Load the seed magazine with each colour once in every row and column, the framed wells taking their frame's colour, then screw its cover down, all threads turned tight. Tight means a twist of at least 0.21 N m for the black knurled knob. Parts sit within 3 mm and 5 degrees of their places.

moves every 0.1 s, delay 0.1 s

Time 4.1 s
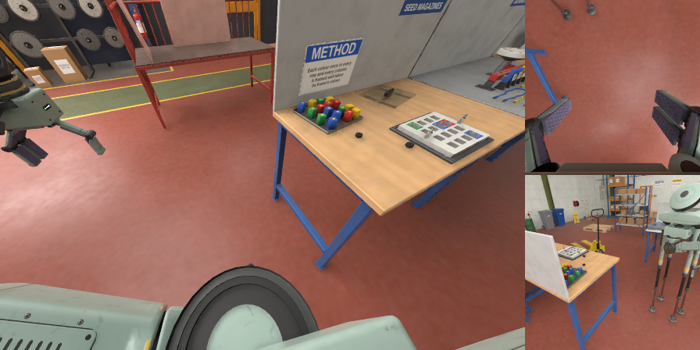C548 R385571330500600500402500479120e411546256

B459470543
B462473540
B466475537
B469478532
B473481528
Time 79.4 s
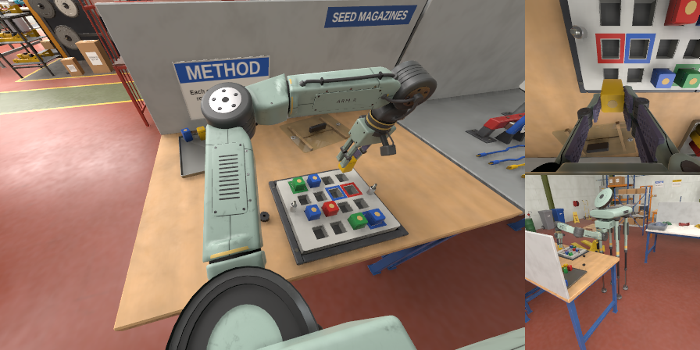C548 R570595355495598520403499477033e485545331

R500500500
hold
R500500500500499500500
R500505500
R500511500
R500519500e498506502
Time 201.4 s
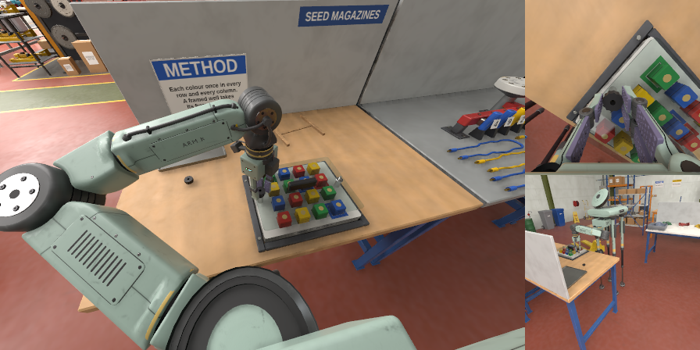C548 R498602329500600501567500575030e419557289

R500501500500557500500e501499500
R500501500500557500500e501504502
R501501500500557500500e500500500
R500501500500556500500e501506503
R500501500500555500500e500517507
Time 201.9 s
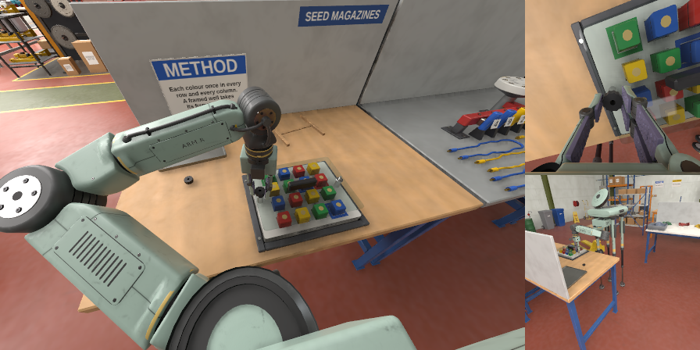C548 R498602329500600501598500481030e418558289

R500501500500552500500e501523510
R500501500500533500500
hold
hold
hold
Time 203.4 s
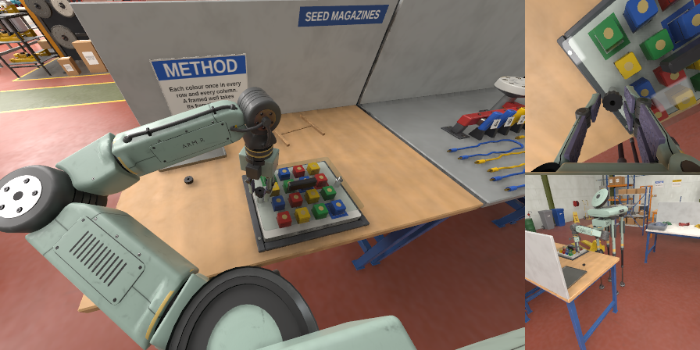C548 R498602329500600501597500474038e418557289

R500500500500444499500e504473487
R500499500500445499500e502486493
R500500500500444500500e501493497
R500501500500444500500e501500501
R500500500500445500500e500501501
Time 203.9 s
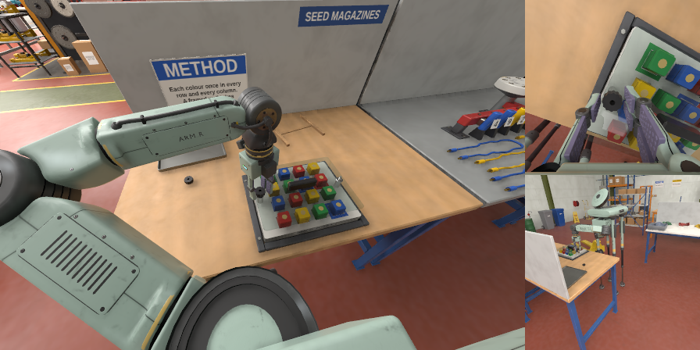C548 R498602329500600500572500570038e420546284

R500499500500443500500e500500501
R500500500500443500500e500502502
R500500500500445500500e500499500
R500500500500444500500e500501501
R500500500500445500500e500501500
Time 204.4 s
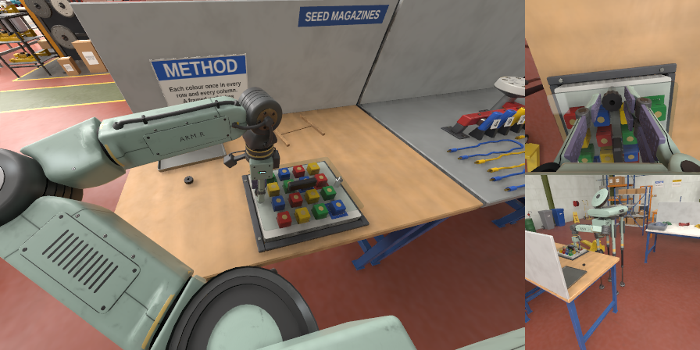C548 R498602329500600500477500597038e420546284

R500500500500445500500e500500500
R500500500500444500500e500502501
R500500500500443500500e500499499
R500500500500444500500e500501500
R500500500500443500500e499501500
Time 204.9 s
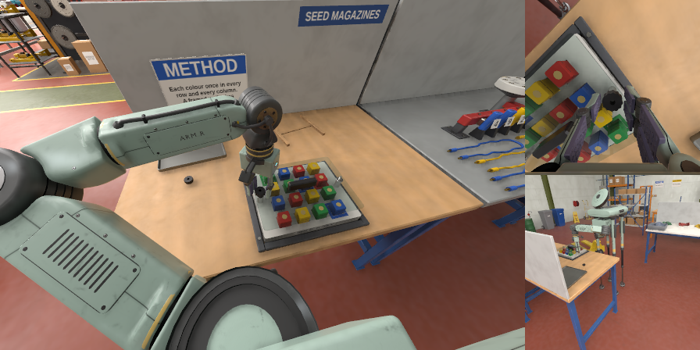C548 R498602329500600500405500532038e420546284

R500500500500444500500e499500500
R500500500500445500500e499502500
R500500500500444500500e500500499
R500500500500444500500e499502500
R500500500500445500500
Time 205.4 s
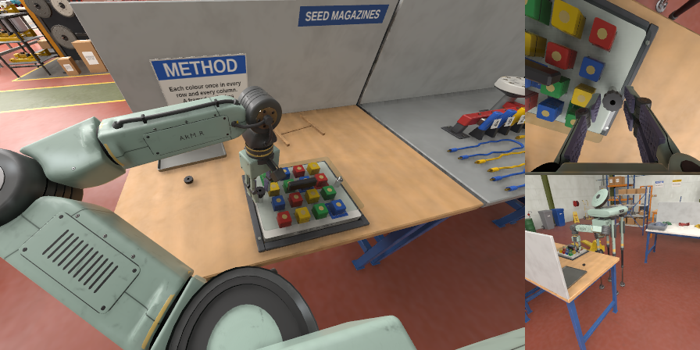C548 R498602329500600500418500442038e420546284

R500501500500445500500e500497498
R500500500500444500500
R500500500500456500500
R500500500500478500500
hold
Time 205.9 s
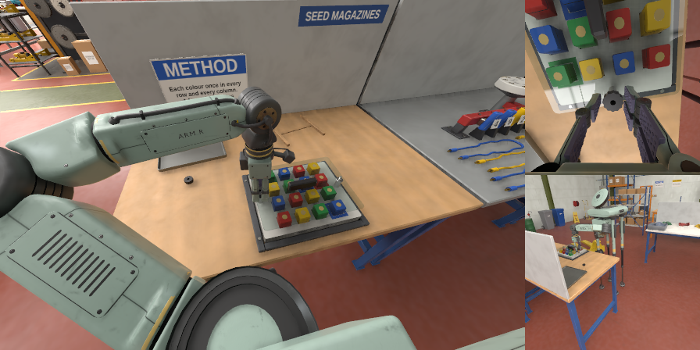C548 R498602329500600500510500401038e421542282

R500500500
R500500500500500500480
hold
hold
hold
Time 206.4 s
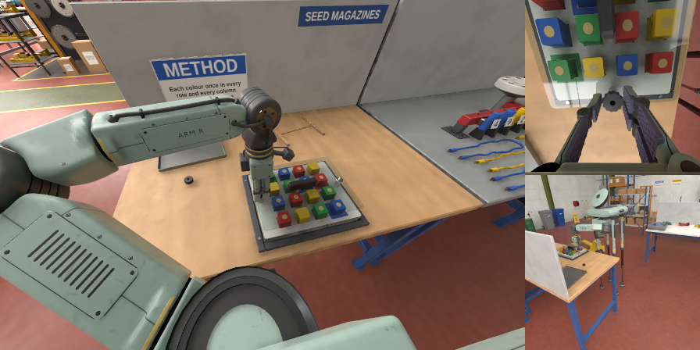C548 R498602329500600500516500401031e421541282

hold
hold
R500500500500513500500
R500500500500535500500
R500500500500549500500
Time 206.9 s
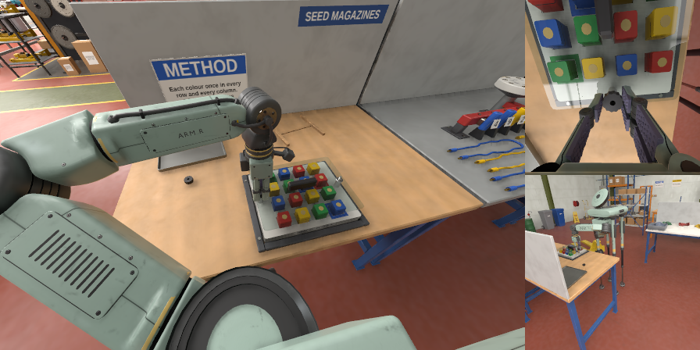C548 R498602329500600500509500400030e421542282

R500500500500555500500
R500500500500555500500
R500500500500555500500e498522510
R499500500500556500500e499508503
R499500500500556500500e500498499
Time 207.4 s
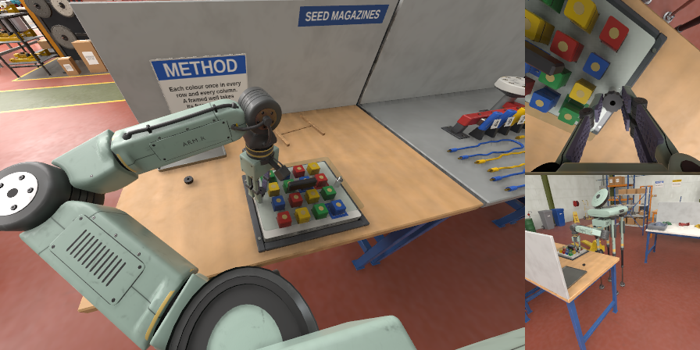C548 R498602329500600499423500437030e419557289

R500500501500556500500e500497499
R500500501500556500500e500499500
R500500501500556500500e500502501
R500500501500555500500e500497499
R500500501500555500500e500501501
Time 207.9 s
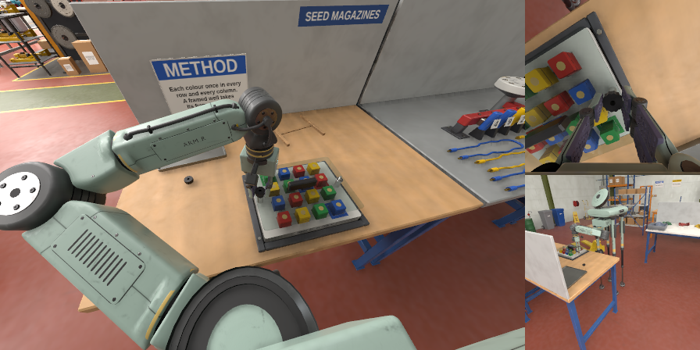C548 R498602329499600500403500524030e419557289

R500500501500555500500e499499499
R500500501500557500500e499504501
R500500501500555500500e500500500
R500500501500557500500e500501500
R500500501500556500500e500497498
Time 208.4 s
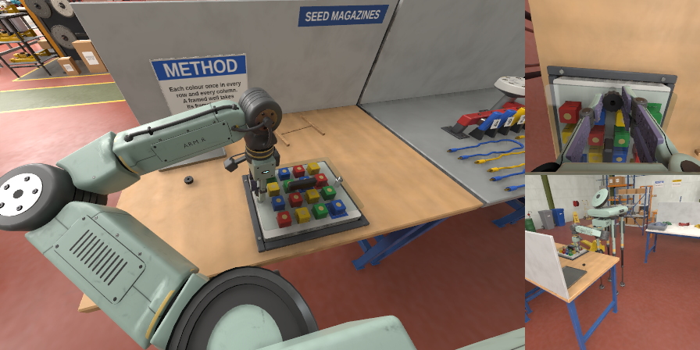C548 R498603329499600500480500598030e419557289

R500500501500557500500e500503501
R501500501500555500500e500499500
R501500501500556500500e499503501
R501500500500556500500e500500500
R501500500500555500500e500498499
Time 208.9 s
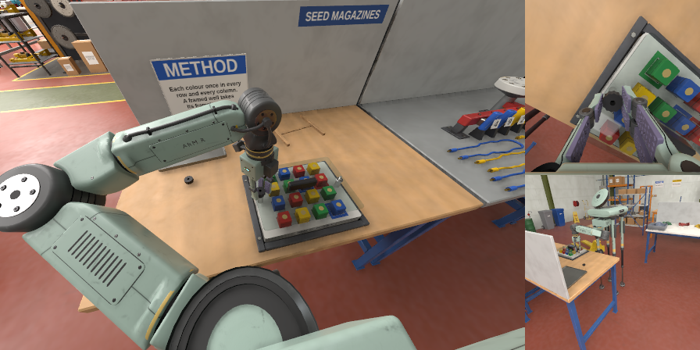C548 R498603329500600501574500567030e419558289

R501500500500556500500e500498499
R500500500500556500500e500501500
R500500500500556500500e500501500
R500500500500556500500e501510505
R500500500500555500500e501519509
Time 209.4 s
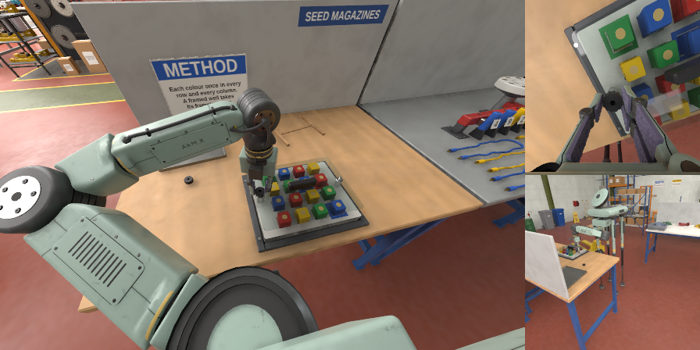C548 R498603329501600501596500471030e418558289

R500500500500543500500
R500500500500522500500
hold
hold
R500500500500500500510
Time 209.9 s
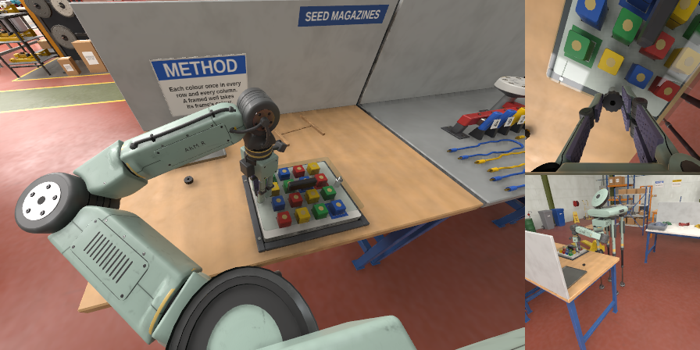C548 R498603329501600500563500422030e418565292

R500500500500500500508
hold
hold
R500500500500496500500
R500500500500477500500e500487495
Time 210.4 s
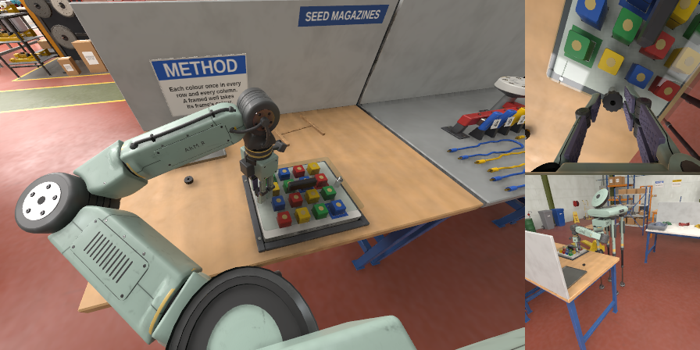C548 R498603329501600500563500422038e419565292

R500500500500457500500
R500500499500446500500e501474489
R500500500500444500500
R500499500500443500500e503471488
R500500500500444500500e504470487
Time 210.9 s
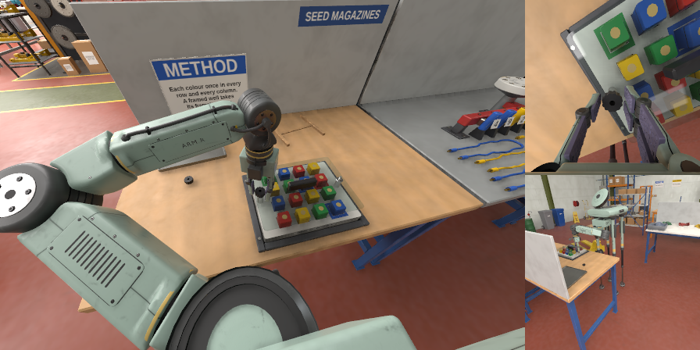C548 R498603329500600501599500484038e419555288

R500500500500444500500e503482492
R499500500500444500500e501493496
R499500500500445499500e499501499
R500500500500445500500
R501500500500445500500e501498501
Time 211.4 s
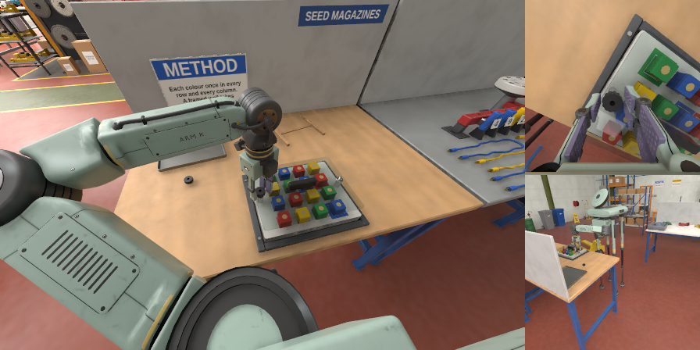C548 R498603329500600501564500577038e420547284

R500500500500443500500e501500501
R500500500500444500500e500502501
R500500500500444500500e500502501
R501500500500443500500e500499500
R500500500500445500500e499502501
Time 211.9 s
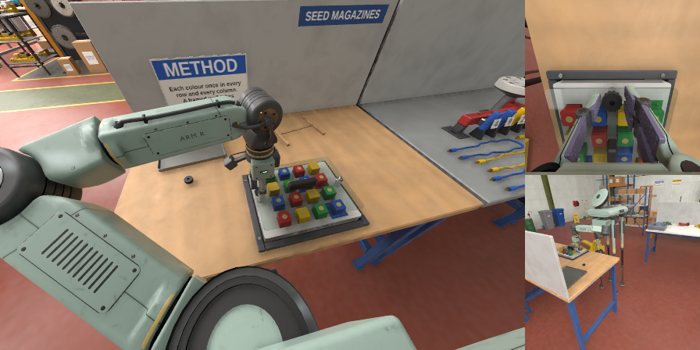C548 R498603329499600500477500597038e420546284

R500500500500444500500e500499500
R500500500500444500500e499501500
R500500500500444500500e499503501
R500500500500444500500e499500499
R500500500500444500500e499502500
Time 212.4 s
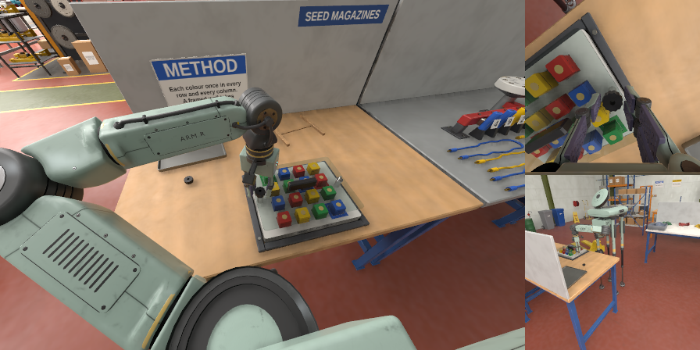C548 R498603329499600500405500531038e420547285

R500500500500445500500e499501499
R500500500500445500500e499501500
R500500500500443500500e499502500
R500500500500444500500e500499499
R500500500500443500500e500498498
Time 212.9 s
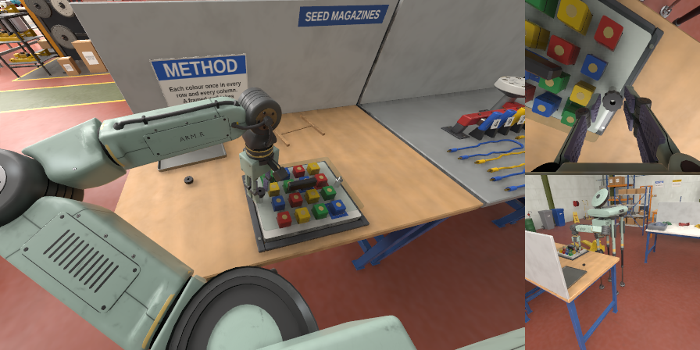C548 R498603329500600500431500428038e420547285

R500500500500445500500e500495497
R500500500500448500500
R500500500500468500500
R500500500500488500500
R500500500
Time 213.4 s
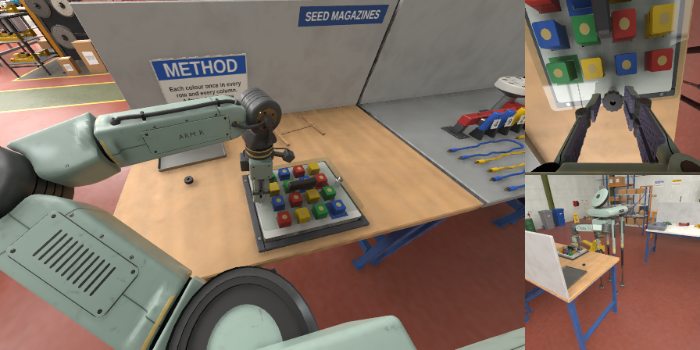C548 R498603329500600500511500401038e421543282

R500500500500500500480
hold
hold
hold
hold
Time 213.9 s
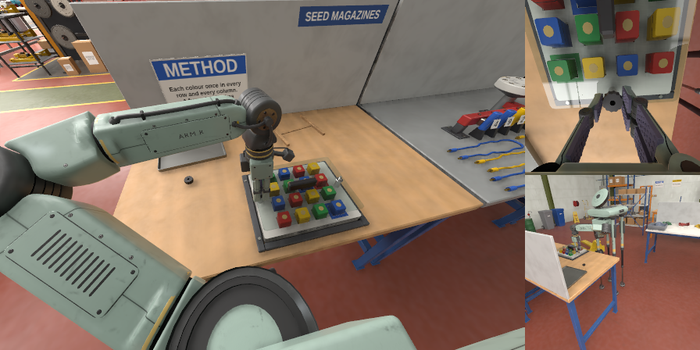C548 R498603329500600500516500401030e421542282

hold
R500500500500504500500
R500500500500523500500
R500500500500544500500
R500500500500554500500
